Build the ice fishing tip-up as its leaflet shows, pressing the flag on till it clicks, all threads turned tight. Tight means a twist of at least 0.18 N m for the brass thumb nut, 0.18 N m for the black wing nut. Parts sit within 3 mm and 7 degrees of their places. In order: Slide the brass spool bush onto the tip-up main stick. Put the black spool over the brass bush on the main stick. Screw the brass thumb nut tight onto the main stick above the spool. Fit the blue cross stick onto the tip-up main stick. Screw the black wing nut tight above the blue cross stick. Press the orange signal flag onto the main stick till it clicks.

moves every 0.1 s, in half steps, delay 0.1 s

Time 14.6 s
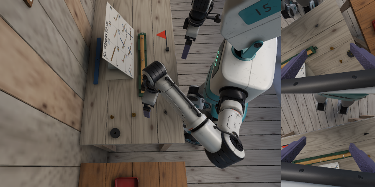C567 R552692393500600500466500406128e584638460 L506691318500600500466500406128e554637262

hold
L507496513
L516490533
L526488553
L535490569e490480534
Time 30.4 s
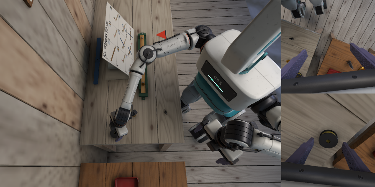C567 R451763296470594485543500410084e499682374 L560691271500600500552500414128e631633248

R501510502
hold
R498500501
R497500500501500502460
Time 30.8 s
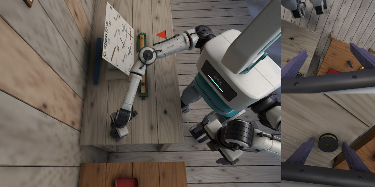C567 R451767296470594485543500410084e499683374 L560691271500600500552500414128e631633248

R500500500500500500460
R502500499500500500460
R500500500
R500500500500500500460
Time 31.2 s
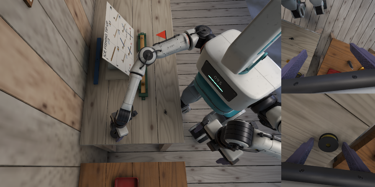C567 R451767296469594485543500410078e499683374 L560691271500600500552500414128e631633248

R500500500500500500460
R500500500500500500490
R500500500500500500490
R500500500500500500490
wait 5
R501472504500506500500
R503446510500518500500
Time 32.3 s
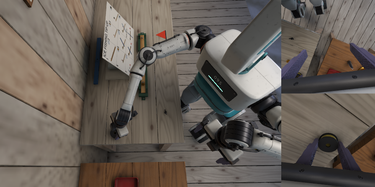C567 R451767296469594485543500410057e499683373 L560691271500600500552500414128e631633248

R515430534500532500500
R528432559500544500500
R534444581502552499500
R541460591500554497500e499442553
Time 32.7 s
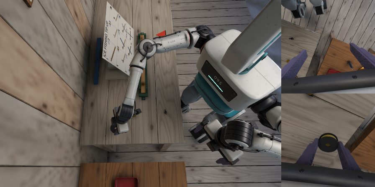C567 R454753304466594492521500402057e498673379 L560691271500600500552500414128e631633248

R545472596500552497500
R547480599502552499500
R548486601502554499500
R548490601502554499500
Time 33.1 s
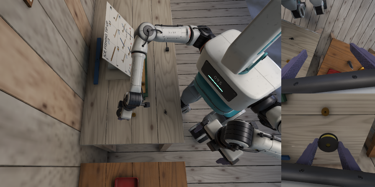C567 R463746324466594505481499402057e498662392 L560691271500600500552500414128e631633248

R549494603502552496500
R551496601502552496500e507480557
R550498600502554499500e508482556
R550500600502554499500e507490561
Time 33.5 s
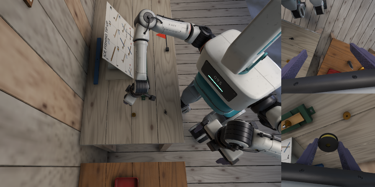C567 R474744347471594518445499417057e499657405 L560691271500600500552500414128e631633248

R551504601502552499500e503508569
R549506595502550499500e501522573
R539508575502540499500
R529510551502528496500
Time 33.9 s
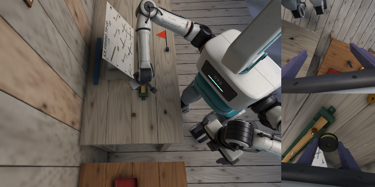C567 R484744368480594528417499444057e500657421 L560691271500600500552500414128e631633248

R517508527500516497500
R505504511500508500500
R501502504
hold
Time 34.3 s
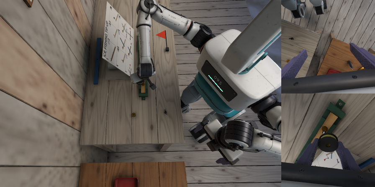C567 R488746375485594530410500457057e500659427 L560691271500600500552500414128e631633248

hold
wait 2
R514508499
R527516500
R523518501
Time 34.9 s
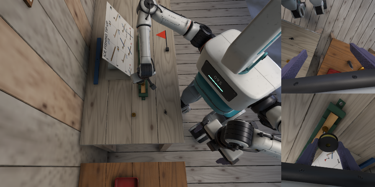C567 R490747376485594531410500457057e500660426 L560691271500600500552500414128e631633248

R513518501
R504524499e492518496
R500528500e490530500
R500524500e492526499
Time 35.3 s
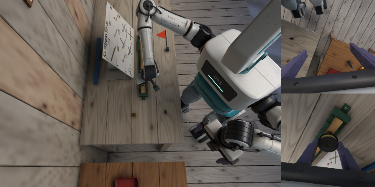C567 R493751376485594531410500457057e499662425 L560691271500600500552500414128e631633248

R500516500
hold
R500502500
hold
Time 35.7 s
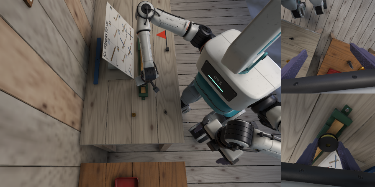C567 R493755376485594531410500457057e498665425 L560691271500600500552500414128e631633248

hold
R500514500
R500526500
R500522500
R500512500500500500520
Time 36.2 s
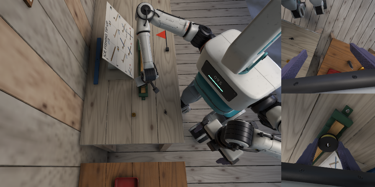C567 R493758376485594531410500457057e497667425 L560691271500600500552500414128e631633248

R500504500
hold
hold
hold
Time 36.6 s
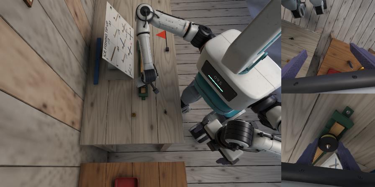C567 R493760376485594531410500457065e497667424 L560691271500600500552500414128e631633248

hold
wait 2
R499476496499500498475
R497456485496500498500
R488462452492500496500
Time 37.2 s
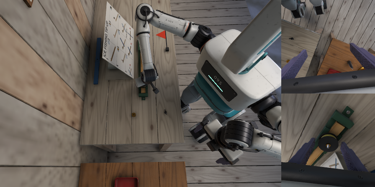C567 R493758375486594530410500457077e497667425 L560691271500600500552500414128e631633248

R476478419485500493500
R471490402484500492500
R472496399483500493500e492498444
R473498398481500494500
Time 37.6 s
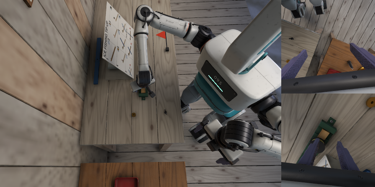C567 R489752360490597522410501457052e496665417 L560691271500600500552500414128e631633248

R473500398480500492500
R472506399481500491500
R473508404483500493500
R479510424485500496500
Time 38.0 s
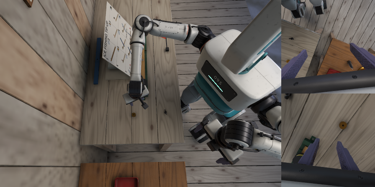C567 R483752337497600509410501457052e495668404 L560691271500600500552500414128e631633248

R485510449489500498500
R491508474492500499500
R496506491
hold
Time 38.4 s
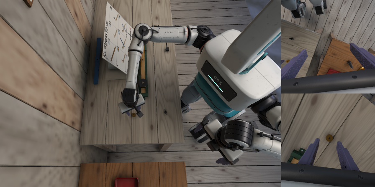C567 R480754325500600501410500457052e494672397 L560691271500600500552500414128e631633248

R499502498
hold
hold
hold
R498524501
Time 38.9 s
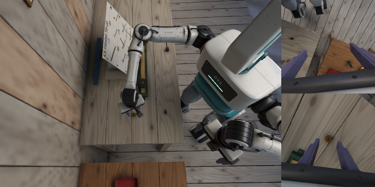C567 R479754325500600500410500457052e494672397 L560691271500600500552500414128e631633248

R497546500
R497554500
R500548500
R500534500
